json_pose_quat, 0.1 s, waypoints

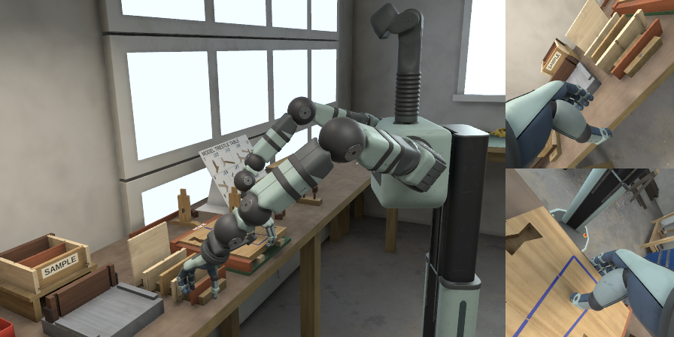R 484 -64 57, 25 -11 -96, -88 40 -28, 55, tips 13 12 104, 18 80 106, 3 80 105, -11 78 102. L 587 367 115, 1 0 -100, -90 44 -1, 55, tips 12 -6 105, 18 -73 106, 3 -73 106, -10 -74 102. Base. Camera 369 1255 642, 10 -96 -25, -100 -9 -4
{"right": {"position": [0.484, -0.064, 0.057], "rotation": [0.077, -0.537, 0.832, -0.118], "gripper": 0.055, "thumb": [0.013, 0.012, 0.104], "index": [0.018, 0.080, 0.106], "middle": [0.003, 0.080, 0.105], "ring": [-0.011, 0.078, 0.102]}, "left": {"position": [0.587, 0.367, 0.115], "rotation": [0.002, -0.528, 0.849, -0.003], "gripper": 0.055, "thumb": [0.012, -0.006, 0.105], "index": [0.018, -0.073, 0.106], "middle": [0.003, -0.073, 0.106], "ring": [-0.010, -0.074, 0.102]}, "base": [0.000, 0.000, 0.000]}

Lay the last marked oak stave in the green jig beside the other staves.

{"right": {"position": [0.489, -0.066, 0.057], "rotation": [0.076, -0.533, 0.834, -0.118], "gripper": 0.039, "thumb": [0.012, 0.010, 0.104], "index": [0.018, 0.072, 0.107], "middle": [0.003, 0.070, 0.105], "ring": [-0.011, 0.069, 0.102]}, "left": {"rotation": [0.008, -0.528, 0.849, -0.005], "gripper": 0.079, "thumb": [0.012, 0.009, 0.104], "index": [0.019, -0.086, 0.105], "middle": [0.005, -0.087, 0.106], "ring": [-0.009, -0.038, 0.076]}}
